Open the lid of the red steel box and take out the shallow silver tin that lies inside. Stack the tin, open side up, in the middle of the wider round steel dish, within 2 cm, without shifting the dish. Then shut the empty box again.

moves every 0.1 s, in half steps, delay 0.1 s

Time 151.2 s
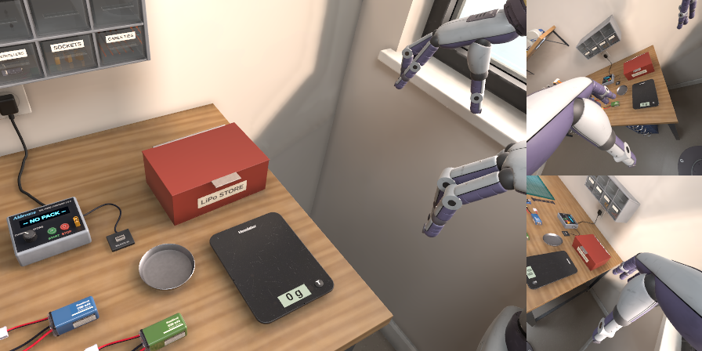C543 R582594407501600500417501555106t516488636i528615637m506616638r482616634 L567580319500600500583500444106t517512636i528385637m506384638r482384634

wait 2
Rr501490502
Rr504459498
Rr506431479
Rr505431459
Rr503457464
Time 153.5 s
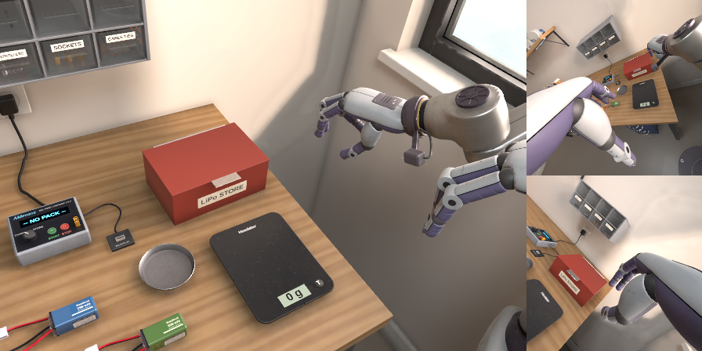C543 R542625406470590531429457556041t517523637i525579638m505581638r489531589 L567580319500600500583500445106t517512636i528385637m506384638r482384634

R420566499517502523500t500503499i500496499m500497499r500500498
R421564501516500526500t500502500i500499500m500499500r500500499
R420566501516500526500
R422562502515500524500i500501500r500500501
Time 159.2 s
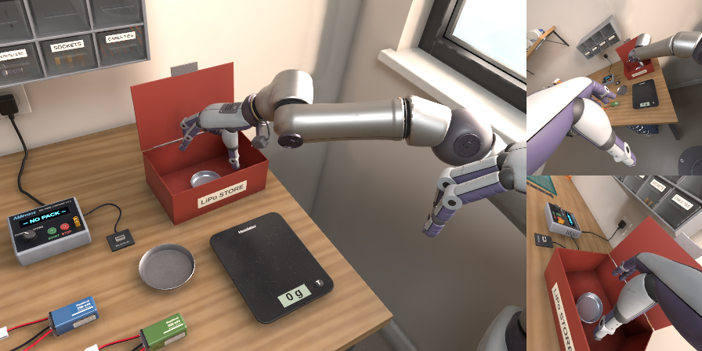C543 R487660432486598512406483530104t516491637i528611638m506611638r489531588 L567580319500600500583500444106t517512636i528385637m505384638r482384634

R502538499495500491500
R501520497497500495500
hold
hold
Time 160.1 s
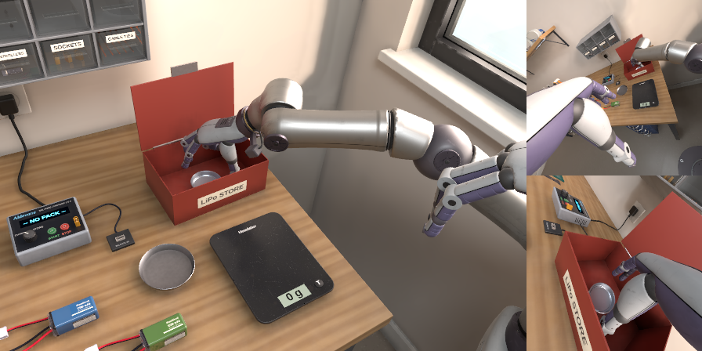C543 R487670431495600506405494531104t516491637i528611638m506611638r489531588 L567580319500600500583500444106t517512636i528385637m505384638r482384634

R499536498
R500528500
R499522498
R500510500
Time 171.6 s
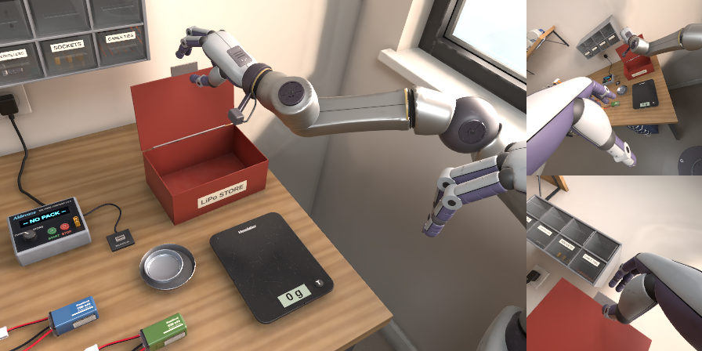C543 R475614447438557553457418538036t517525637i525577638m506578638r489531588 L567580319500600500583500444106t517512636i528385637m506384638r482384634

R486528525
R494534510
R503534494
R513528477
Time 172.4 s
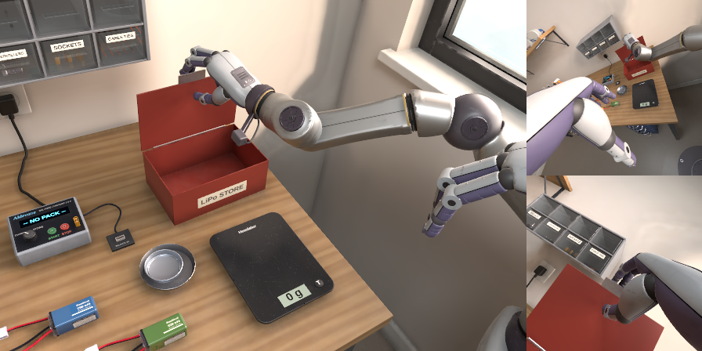C543 R478623443437557554457418537036t517525637i525578638m505578638r489531588 L567580319500600500583500444106t517512636i528385637m506384638r482384634

R544518429499500498500
R546532428
R542548433
R538560439
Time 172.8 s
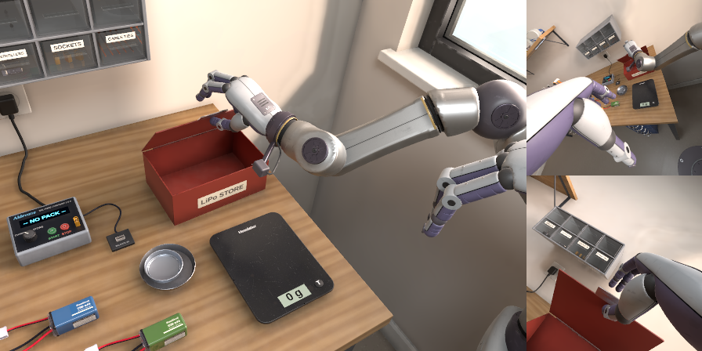C543 R488628428437557553457418537037t517524637i525578638m506578638r489531588 L567580319500600500583500444106t517512636i528385637m505384638r482384634

R530570450498502496500
R523572463
R517570476
R510564484t500502499
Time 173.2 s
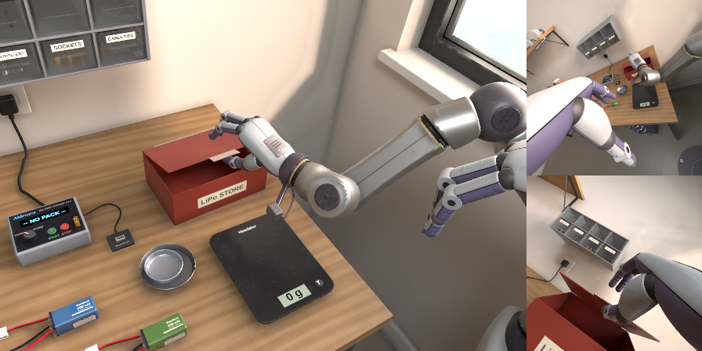C543 R494643417438558553456419538037t517524637i525578638m505578638r489531588 L567580319500600500583500444106t517512636i528385637m506384638r482384634

R504554491
R502544495
R501536497
R502528499
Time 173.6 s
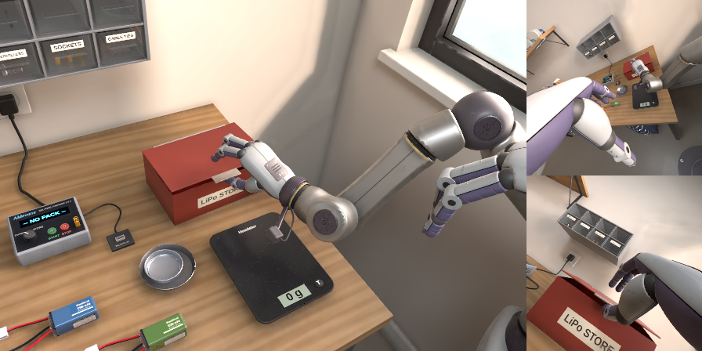C543 R495654416439558554456419538036t517525636i525578638m505578638r489531588 L567580319500600500583500444106t517512636i528385637m506384638r482384634

R503522496
R503518494
R502512495
Rt500500501
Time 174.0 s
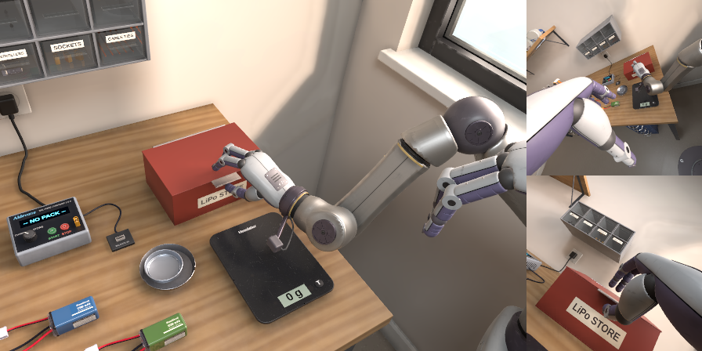C543 R496659415439558554456419538036t517526636i525578638m506578638r489531588 L567580319500600500583500444106t517512636i528385637m506384638r482384634

hold
Rt500499500
R504500498t500497500i500503500m500503500
R511498483t500491500i501508500m500509500
R521494467t500486500i501514500m500514500
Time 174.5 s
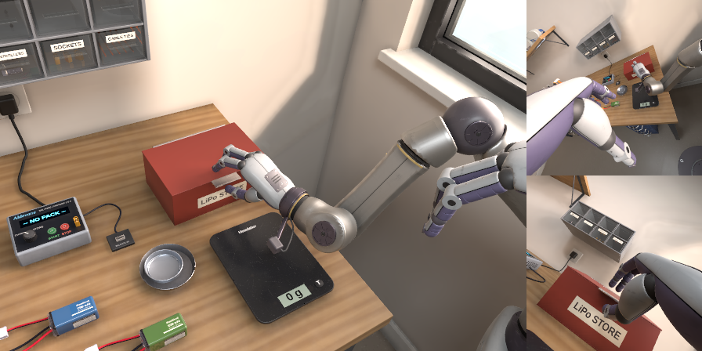C543 R496659414439558554456419538037t517525637i525578638m506578638r489531588 L567580319500600500583500444106t517512636i528385637m506384638r482384634

R529484456t500483500i502517500m500517500
R530476455t500482500i502518500m500517500
R529466456t500485500i501514500m500514500
R525458462
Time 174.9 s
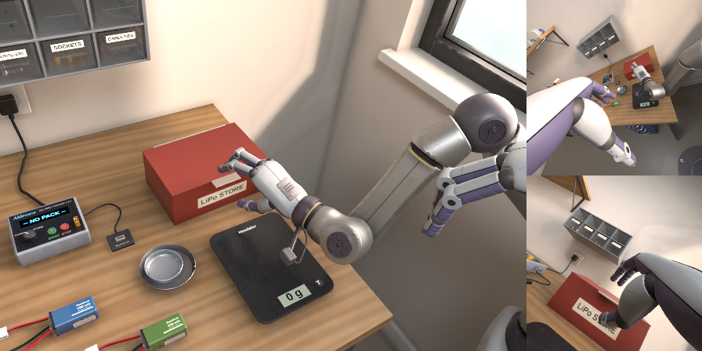C543 R502656406439558553456419538073t516507637i527597638m505597638r489531588 L567580319500600500583500444106t517512636i528385637m505384638r482384634

R521452467
R516452474
R511458483
R508466489
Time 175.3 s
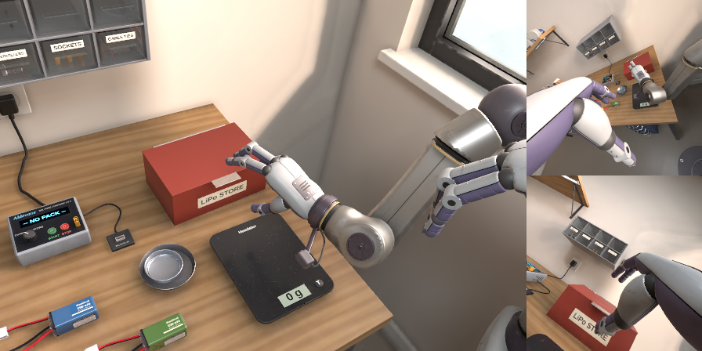C543 R506646398439558554456419538091t516498637i527605638m505605638r489531588 L567580319500600500583500444106t517512636i528385637m506384638r482384634

R503484494
R501496497
hold
hold
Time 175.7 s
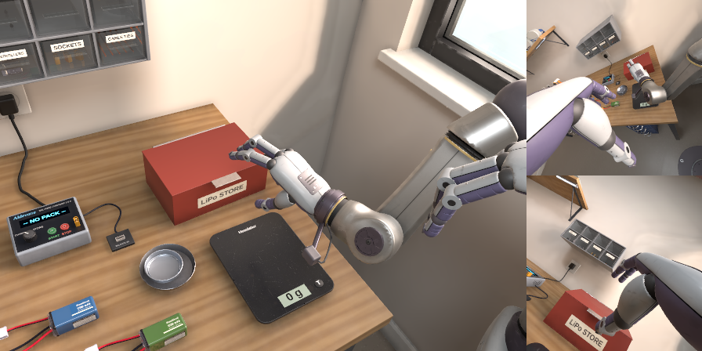C543 R508642397439558554456419538091t516498637i527605638m505605638r489531588 L567580319500600500583500444106t517512636i528385637m506384638r482384634

hold
hold
hold
hold
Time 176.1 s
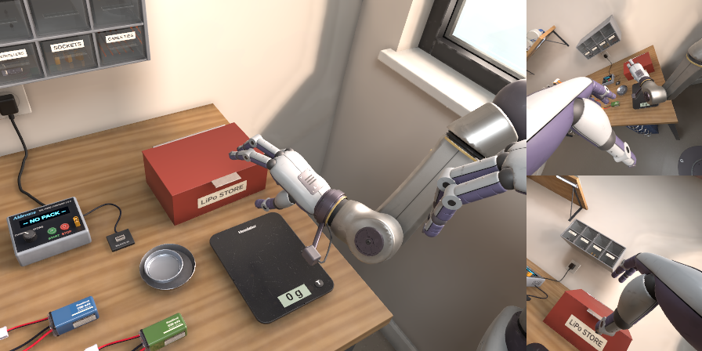C543 R508642397439558554456419538091t516498637i527605638m506605638r489531588 L567580319500600500583500444106t517512636i528385637m506384638r482384634

hold
hold
hold
hold
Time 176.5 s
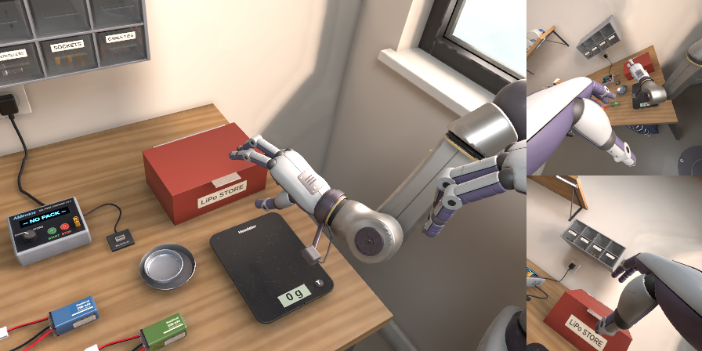C543 R508642397439558554456419538091t516498637i527605638m505605638r489531588 L567580319500600500583500444106t517512636i528385637m505384638r482384634

done
